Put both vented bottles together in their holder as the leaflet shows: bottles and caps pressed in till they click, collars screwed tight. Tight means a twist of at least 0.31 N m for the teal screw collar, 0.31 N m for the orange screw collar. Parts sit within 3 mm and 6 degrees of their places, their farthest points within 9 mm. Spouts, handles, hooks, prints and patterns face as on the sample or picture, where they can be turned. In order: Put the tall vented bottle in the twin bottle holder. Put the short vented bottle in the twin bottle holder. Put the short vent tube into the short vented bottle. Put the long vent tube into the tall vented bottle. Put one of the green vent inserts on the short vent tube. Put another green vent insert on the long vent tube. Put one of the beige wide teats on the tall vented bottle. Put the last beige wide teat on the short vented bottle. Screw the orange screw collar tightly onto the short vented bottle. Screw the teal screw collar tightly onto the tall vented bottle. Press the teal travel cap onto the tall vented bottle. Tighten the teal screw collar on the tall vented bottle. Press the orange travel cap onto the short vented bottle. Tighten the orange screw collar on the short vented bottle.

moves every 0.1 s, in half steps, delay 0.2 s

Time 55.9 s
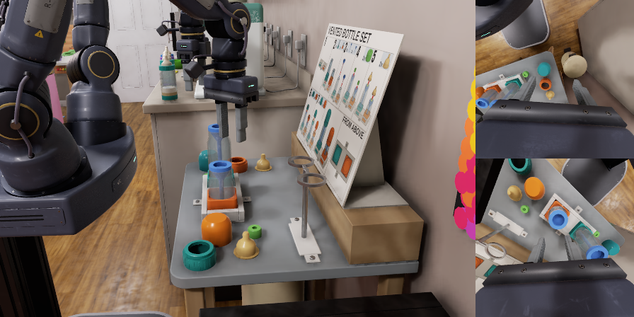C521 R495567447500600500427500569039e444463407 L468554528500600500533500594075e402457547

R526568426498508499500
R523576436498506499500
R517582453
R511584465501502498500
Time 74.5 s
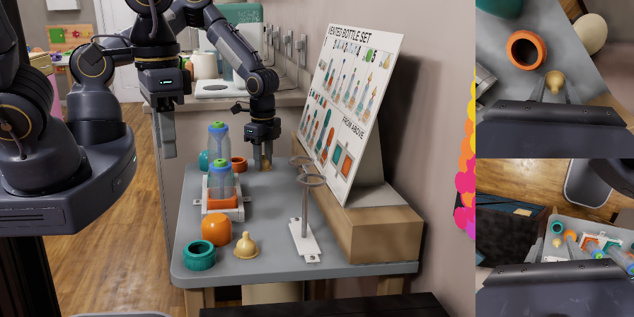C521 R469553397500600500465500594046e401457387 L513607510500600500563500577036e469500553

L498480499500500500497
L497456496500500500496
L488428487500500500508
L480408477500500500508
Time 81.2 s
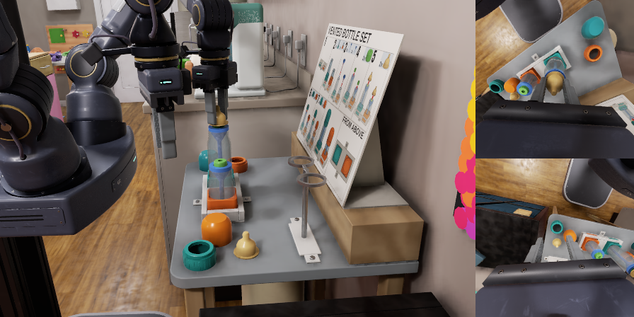C521 R469553397500600500465500594046e401457387 L485564474499600499554501584033e453473539

hold
L499498502500500500509
hold
L497498501500500500509
hold
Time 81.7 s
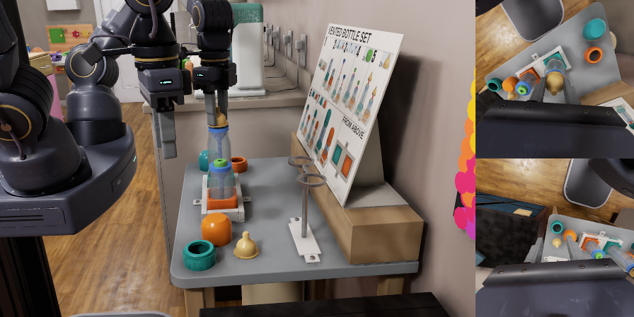C521 R469553397500600500465500594046e401457387 L485564475499600499552501585035e453473539

hold
L500500500499500497509
hold
L497498501500500500500
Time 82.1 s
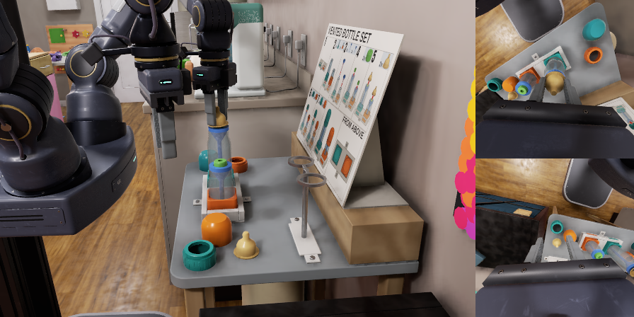C521 R469553397500600500465500594046e401457387 L485564474499600499552501585036e453473539

L497500501
L497506501
L497510501
hold
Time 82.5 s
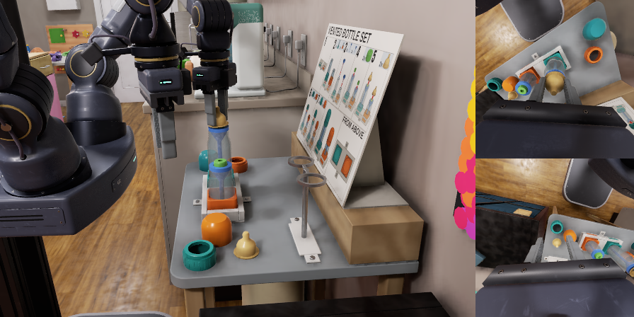C521 R469553397500600500465500594046e401457387 L485564474500600499552501585036e453473539

L497502501500500500509
hold
hold
hold
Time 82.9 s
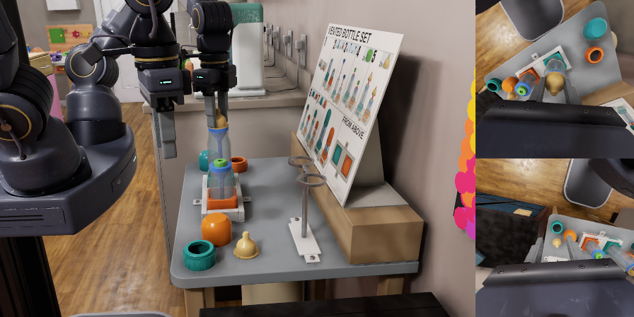C521 R469553397500600500465500594046e401457387 L485565474500600499552501585036e453473538

hold
hold
L497500501
L497498501500500500518
hold
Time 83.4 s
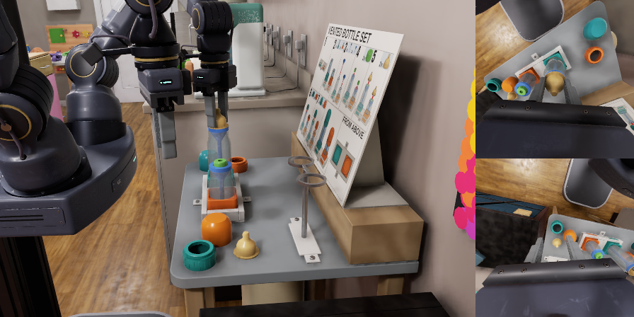C521 R469553397500600500465500594046e401457387 L485565474500600499552501585036e453473538

hold
hold
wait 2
R509512504500502500503 L497480501
R520530510500504500500 L497460501
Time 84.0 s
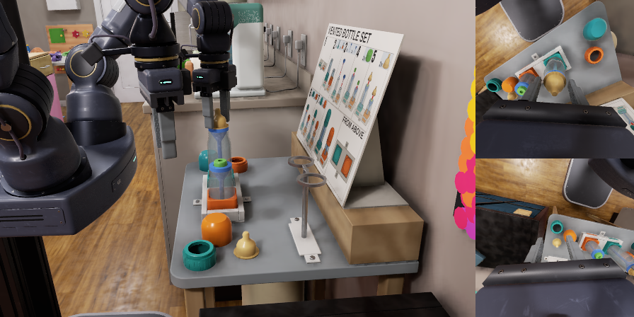C521 R469553397500600500465500594046e401457387 L485565474500600499552501585054e453473538

R537554516500510500500 L496440509
R550570521498516499500 L491434522500498500500e462480521
R559576525498522499500 L482444549500494500500e446476536
R563580527500526500500 L471460575500492500500e425472543
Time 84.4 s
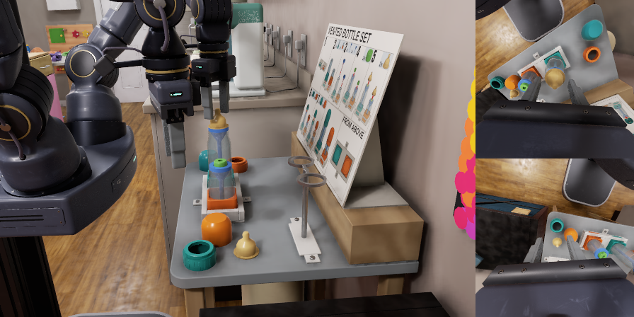C521 R473560399500600501468499595049e410457389 L484558475500600499552501585054e449470540

R561580526501526498500 L463482591502490501500e410472542
R561578526501524498500 L460496598502486501500e404474535
R560578523499522497500 L458506602502484501500
R556578522499518497500 L460510603500484500500
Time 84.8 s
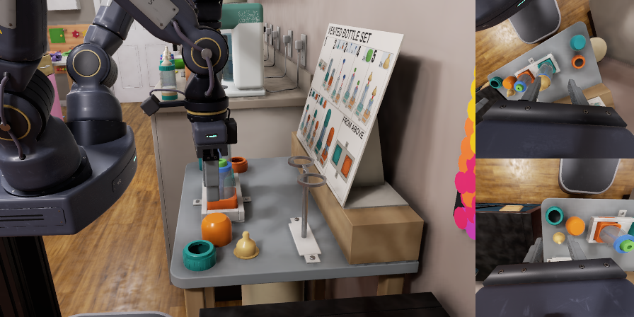C521 R487577404499600500485500599049e434461395 L480549489500600499547501588054e434465548

R537562516501512498500 L461512599500486500500
R520544510 L461512595502488501500
R507522504 L469510574502492501500
L479508550
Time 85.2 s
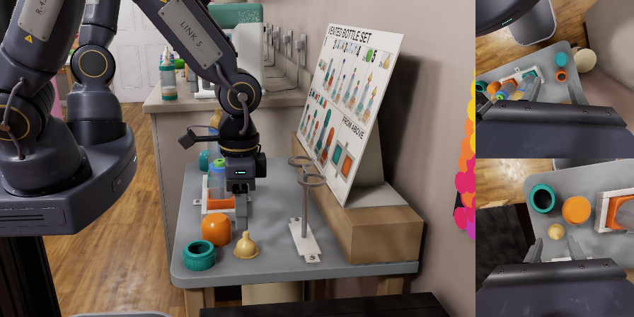C521 R498593408499600500498500600049e453470401 L472551511500600499537501593054e413459550

L490504524
hold
R498498499
hold
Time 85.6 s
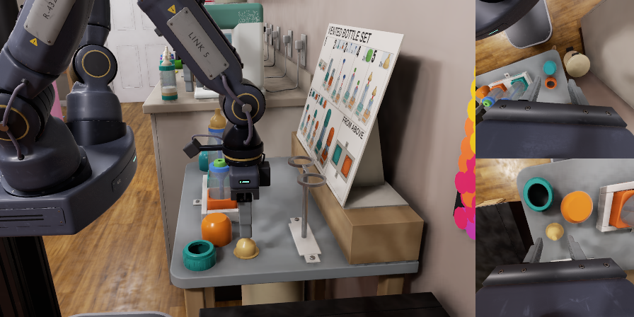C521 R499596408500600500499500600049e455472401 L468553522500600499534501594054e403457547

R498500499 L497498501
R498512499
R498526499 L497500501500498500500
R498540499 L498500499
R498548499500500500497
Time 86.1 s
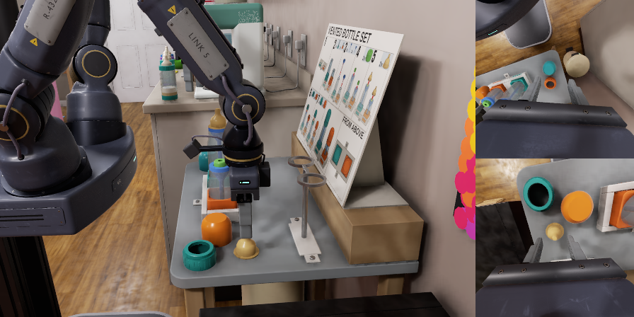C521 R499596408500600500499500600049e456473401 L468553522500600500534500594054e403457547

R498540499
R497524501
R497510501500500500497
hold
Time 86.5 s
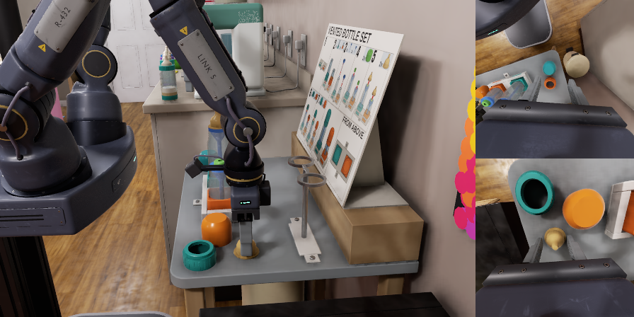C521 R499605408500600500499500600046e462478402 L468553522500600500533501594054e403457548

R500498500500500500497
hold
R498498499498500499497
hold
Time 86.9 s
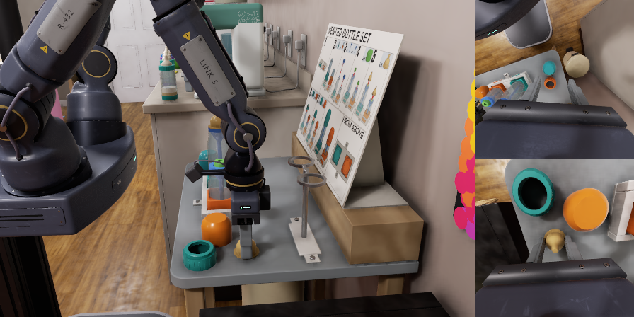C521 R499607408500600500499500600040e463479402 L468553522500600500533501594054e403457547

R497500501500500500497
hold
hold
hold
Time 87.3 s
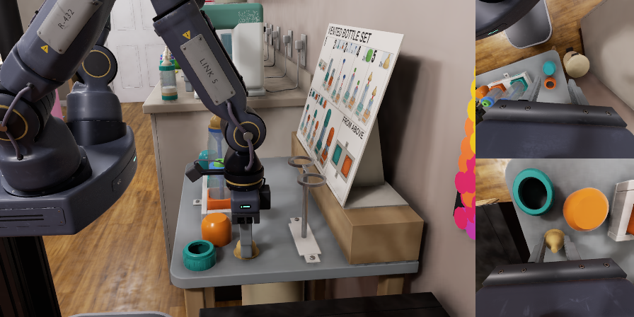C521 R499607408500600500499500600036e463479403 L468553522500600500533501594054e403457547

hold
R497482501500500500497
R498462504500500500496
R496434509501500498509
R492414521500500500497
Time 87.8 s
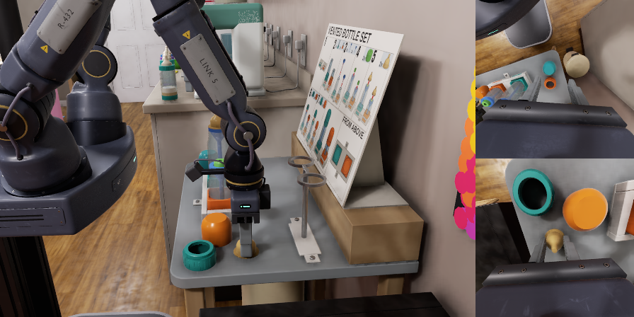C521 R499606408500600500499500600034e462478402 L468553522500600500533501594054e403457548

R486406538500500500500
R480410553
R476420566500500500496
R472430573499500502509
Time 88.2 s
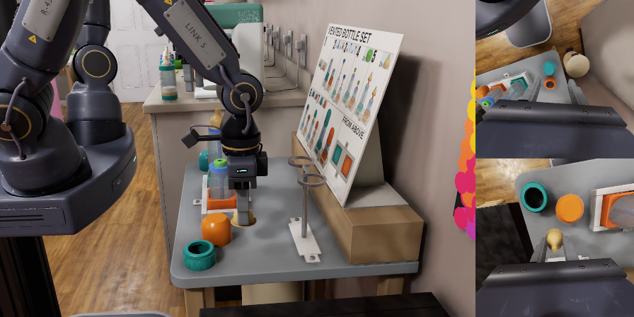C521 R498590413500600500499500600032e451469403 L468553522500600500533501594054e403457548

R470442581501500503497
R469450585502500501496
R469456585500500500509
R469466579
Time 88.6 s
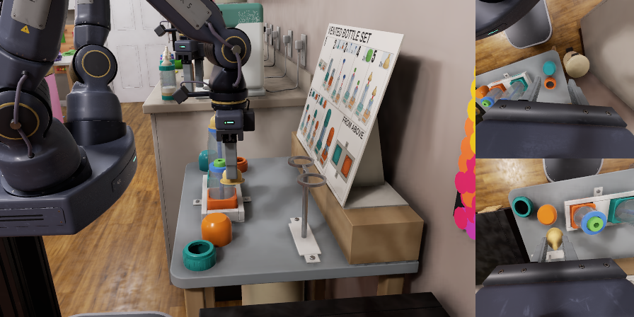C521 R493575428499600500499500600030e441461407 L468553522500600500533501594054e404457548

R478484558
R487502536502500501497
R493506514502500501497
hold
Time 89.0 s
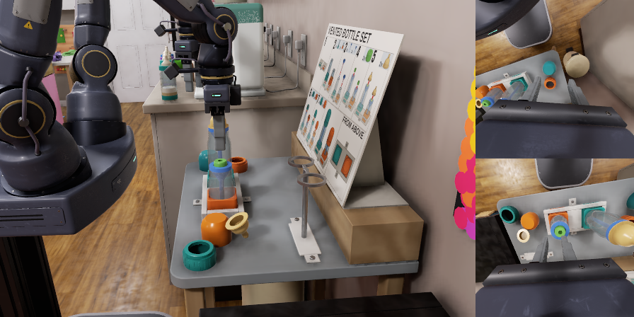C521 R487568444500600499499501600029e436459413 L468553522500600500533501594054e404457548

hold
hold
R498498499500500500497
hold
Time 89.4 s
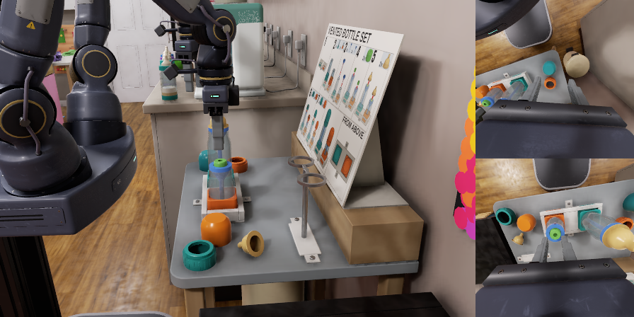C521 R487569446499600500499500600026e437459413 L468553522500600500533501594054e404457548

hold
R498500499
hold
R497500496500498500533
